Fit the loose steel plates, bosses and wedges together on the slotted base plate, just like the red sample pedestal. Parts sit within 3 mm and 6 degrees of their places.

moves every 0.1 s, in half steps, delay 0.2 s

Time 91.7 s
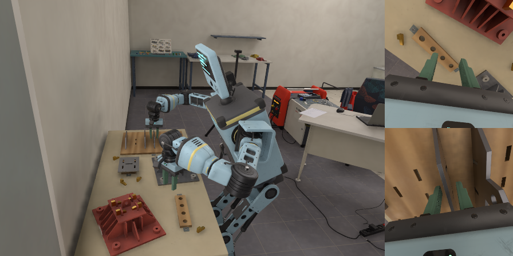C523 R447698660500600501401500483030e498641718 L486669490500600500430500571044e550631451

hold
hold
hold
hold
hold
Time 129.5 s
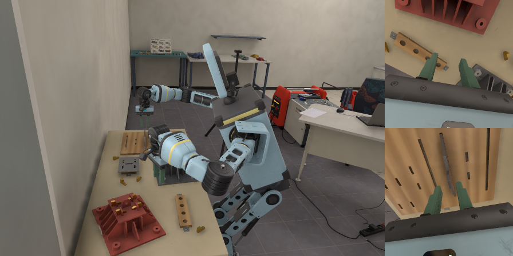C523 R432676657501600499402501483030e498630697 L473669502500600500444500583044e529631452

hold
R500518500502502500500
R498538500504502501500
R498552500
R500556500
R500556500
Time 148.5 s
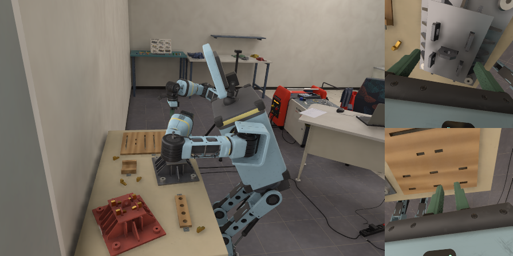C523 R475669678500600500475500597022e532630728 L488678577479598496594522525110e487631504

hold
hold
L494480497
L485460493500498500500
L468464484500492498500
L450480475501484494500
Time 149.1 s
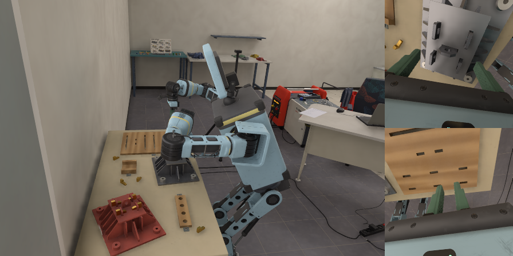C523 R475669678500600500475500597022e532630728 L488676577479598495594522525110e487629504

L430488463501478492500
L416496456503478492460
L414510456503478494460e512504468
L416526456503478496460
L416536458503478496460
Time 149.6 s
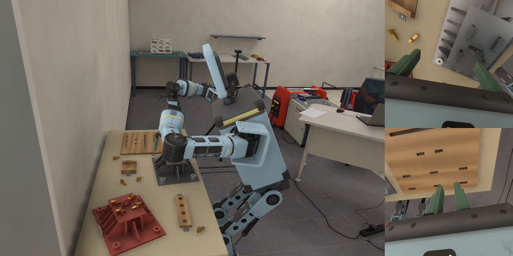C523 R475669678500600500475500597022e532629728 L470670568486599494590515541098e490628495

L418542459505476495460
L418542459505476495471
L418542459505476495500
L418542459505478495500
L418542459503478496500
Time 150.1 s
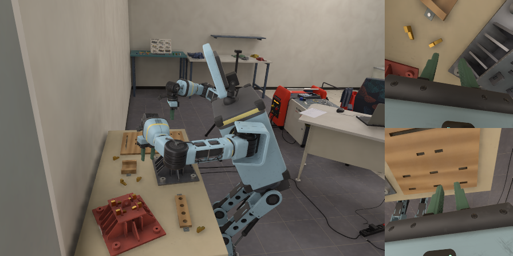C523 R475669678500600500475500597022e532629728 L450679558492600496580509559034e491633493

L420542461503478496500
L421538463505480497500e488510534
L434532470505482497500
L451522477502486498500
L474512489
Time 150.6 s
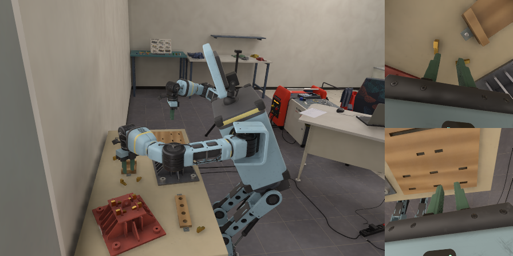C523 R475669678500600500475500597022e532629728 L426692546499600499565501576033e488638501

hold
L500500502
hold
L500504500
L500516502
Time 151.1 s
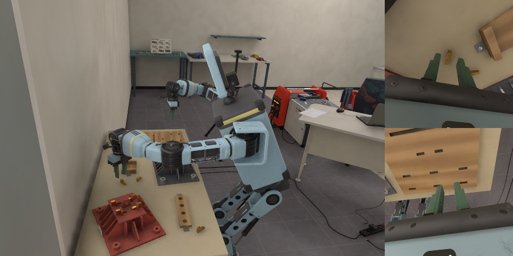C523 R475669678500600500475500597022e532629728 L421694544500600500562500579033e487639504

L499530504498502500500
L499536504
L500534502
L500530502
L500524500
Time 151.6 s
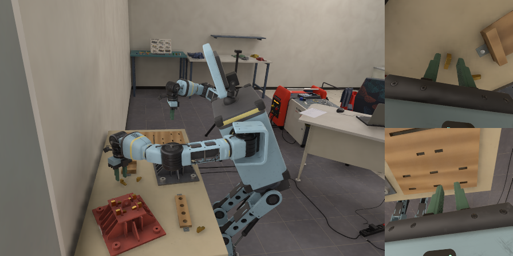C523 R475669678500600500475500597022e532629728 L421699545500600499562500578033e487642505

L500512500
hold
hold
L500500500500500500466
hold
hold
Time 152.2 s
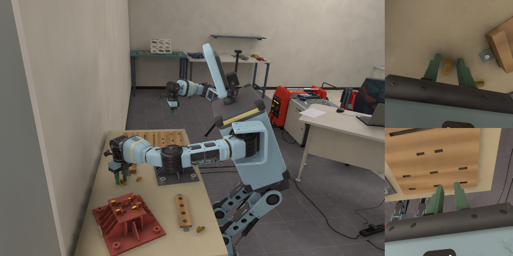C523 R475669678500600500475500597022e532629728 L421704545500600499562500578033e487645506

hold
hold
hold
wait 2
L506472503
L511446506502504500500
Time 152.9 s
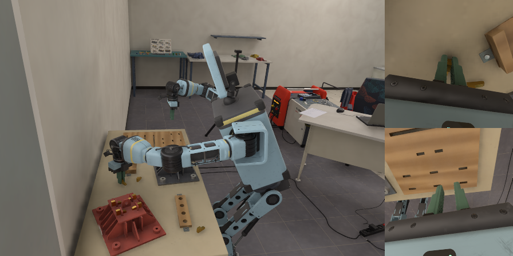C523 R475669678500600500475500597022e532629728 L421704545500600499562500578009e487645506

L526446511502518500500e505470472
L546464516500536498500
L564468526498552498500
L579468533500560498500
L585466536500562498500
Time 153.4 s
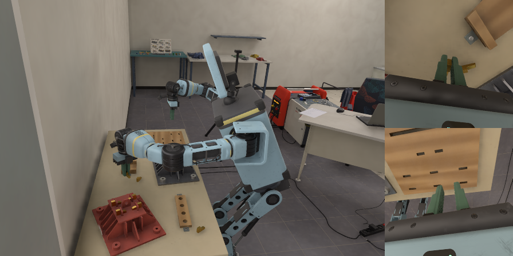C523 R475669678500600500475500597022e532629728 L428693548500600500576500564009e488639500

L587466536500564498500
L587466536500564498500e508482479
L587466536500564498500e504480487
L585468536498564498500e503484492
L583468535498564498500e500486500
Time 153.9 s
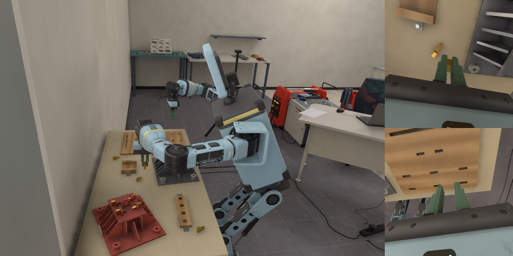C523 R475669678500600500475500597022e532629728 L452684557499600500599501510009e491636491

L575472532500562498500e500488502
L572478529500562498500e497490508
L581482533500558498500e493492515
L592488539500554498500e490496521
L587490538500556498500e489494525
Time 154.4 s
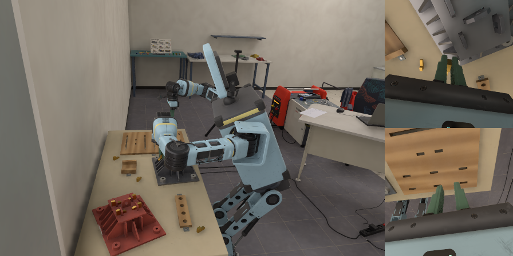C523 R475669678500600500475500597022e532629728 L474677566499600500588501452009e492632491

L581496533498560498500
L579500533500562498500
L580502531500560498500
L564504526500552500500
L545510518500540500500
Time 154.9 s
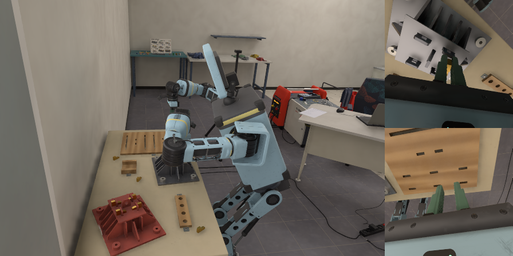C523 R475669678500600500475500597022e532630728 L497675575499600500549500413009e489632498

L528524511500522498500
L517534507
R500500500 L508524503
L504508501
hold
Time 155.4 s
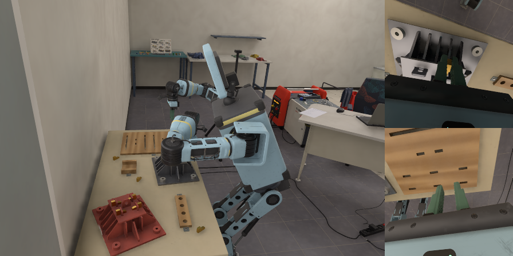C523 R475669678500600500475500597022e532630728 L507681579500600500525500403009e486635504

hold
L495508495
L490512490
L487510492
L487504496
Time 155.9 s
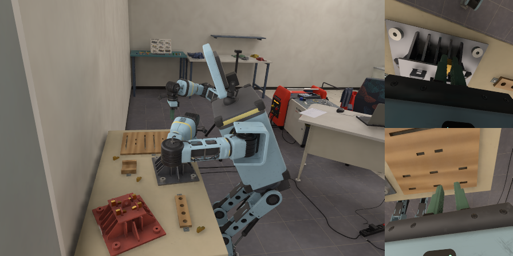C523 R475669678500600500475500597022e532630728 L506682578500600500526500403009e487636504

L483500495
L481500494
L481500494
L481500494
L487500496
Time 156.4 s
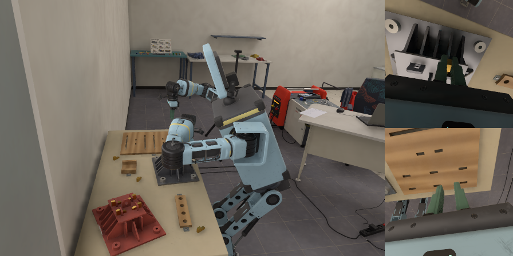C523 R475669678500600500475500597022e532630728 L502683576500600500526500403009e488637501

hold
hold
hold
L500500500500500500515
hold
hold
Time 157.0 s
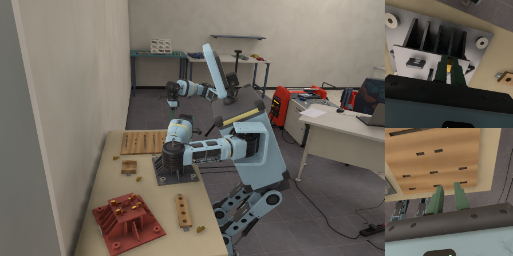C523 R475669678500600500475500597022e532630728 L500683576500600500526500403009e488637500

hold
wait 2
L501476496
L500456490500496500500e503464492
L498462479500482500500e508468479
L498482467500466500500
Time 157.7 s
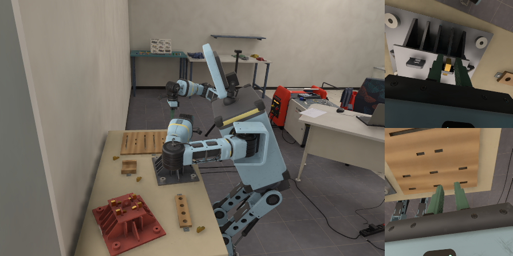C523 R475669678500600500475500597022e532629728 L500680575500600500526500403024e488634499

L496496442500452500500
L493502426500444500510
L495506426500440500500
L495506436500438500500
L495508440500438500500
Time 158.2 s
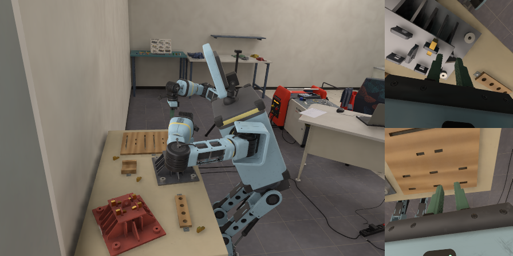C523 R475669678500600500475500597022e532629728 L498676563500600500557500418033e494633486

L495510440500438500500
L493512436500438500500
L494512432500440500500e558498439
L494512430500438500500
L494512430500438500500
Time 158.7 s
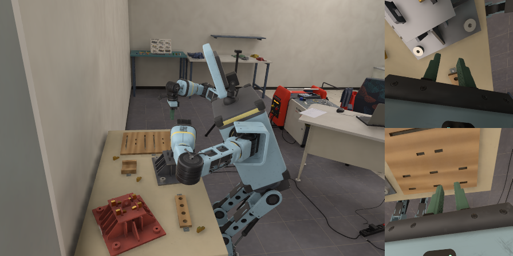C523 R475669678500600500475500597022e532629728 L497679546499600500594501465034e506634469

L496512430498438498500
L496512432498438500500
L500512433500440500500
L504512432500440500500
L506512432500438500500
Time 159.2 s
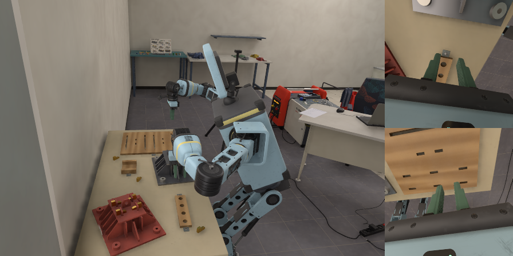C523 R475669678500600500475500597022e532629728 L495682526500600500597500524034e524635455

L512512433500438500500
L516512434500438500500
L520512435498438500500
L524512435498438500500
L526512436500440500500
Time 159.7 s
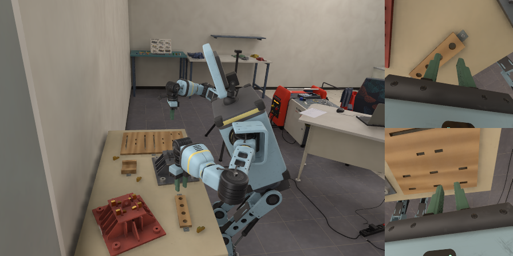C523 R475669678500600500475500597022e532629728 L498686508500600500567500574034e545635446

L528512436500440500500
L528512436500438500500
L528512436500438500500e576494497
L528512436500438500500
L528512436500438500500
